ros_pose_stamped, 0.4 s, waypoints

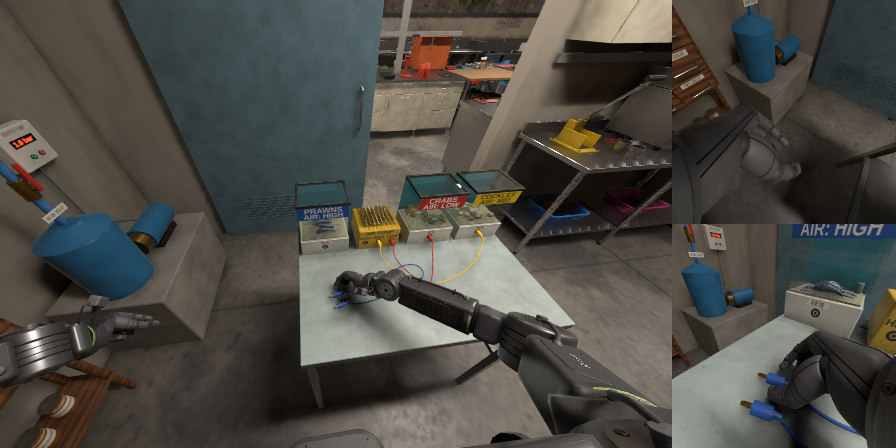R 513 -68 21, -12 58 -80, 97 25 4, 14, tips 13 21 104, 13 58 105, 5 37 63, -8 34 56, -18 33 50. L 426 404 142, 31 -56 -77, -54 -77 34, 15, tips 13 -20 104, 13 -59 105, 5 -36 62, -8 -34 56, -18 -33 50. Base. Camera 136 -9 683, 72 -10 -68, -13 -99 0
right_pose: {position: {x: 0.5129, y: -0.0679, z: 0.0209}, orientation: {x: -0.578, y: -0.754, z: -0.207, w: 0.235}}
right_gripper: {position: 0.0142}
right_thumb: {thumb_x: 0.0129, thumb_y: 0.0206, thumb_z: 0.1042}
right_index: {index_x: 0.0133, index_y: 0.0583, index_z: 0.1048}
right_middle: {middle_x: 0.0055, middle_y: 0.0365, middle_z: 0.0629}
right_ring: {ring_x: -0.0082, ring_y: 0.0337, ring_z: 0.0560}
right_little: {little_x: -0.0182, little_y: 0.0327, little_z: 0.0505}
left_pose: {position: {x: 0.4264, y: 0.4039, z: 0.1424}, orientation: {x: 0.911, y: -0.232, z: 0.235, w: 0.247}}
left_gripper: {position: 0.0150}
left_thumb: {thumb_x: 0.0127, thumb_y: -0.0200, thumb_z: 0.1045}
left_index: {index_x: 0.0129, index_y: -0.0590, index_z: 0.1053}
left_middle: {middle_x: 0.0048, middle_y: -0.0363, middle_z: 0.0623}
left_ring: {ring_x: -0.0080, ring_y: -0.0336, ring_z: 0.0556}
left_little: {little_x: -0.0179, little_y: -0.0330, little_z: 0.0498}
base: {forward: 0.0000, left: 0.0000, turn_left: 0.000}

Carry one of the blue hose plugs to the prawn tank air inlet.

right_pose: {position: {x: 0.5134, y: -0.0676, z: 0.0096}, orientation: {x: -0.578, y: -0.753, z: -0.208, w: 0.234}}
right_gripper: {position: 0.0149}
right_thumb: {thumb_x: 0.0127, thumb_y: 0.0199, thumb_z: 0.1047}
right_index: {index_x: 0.0132, index_y: 0.0585, index_z: 0.1049}
right_middle: {middle_x: 0.0054, middle_y: 0.0359, middle_z: 0.0624}
right_ring: {ring_x: -0.0075, ring_y: 0.0337, ring_z: 0.0556}
right_little: {little_x: -0.0175, little_y: 0.0329, little_z: 0.0501}
left_pose: {position: {x: 0.4259, y: 0.4036, z: 0.1428}, orientation: {x: 0.911, y: -0.232, z: 0.235, w: 0.247}}
left_gripper: {position: 0.0151}
left_thumb: {thumb_x: 0.0130, thumb_y: -0.0195, thumb_z: 0.1044}
left_index: {index_x: 0.0128, index_y: -0.0590, index_z: 0.1050}
left_middle: {middle_x: 0.0047, middle_y: -0.0365, middle_z: 0.0626}
left_ring: {ring_x: -0.0081, ring_y: -0.0336, ring_z: 0.0557}
left_little: {little_x: -0.0174, little_y: -0.0333, little_z: 0.0492}
base: {forward: 0.0000, left: 0.0001, turn_left: 0.000}
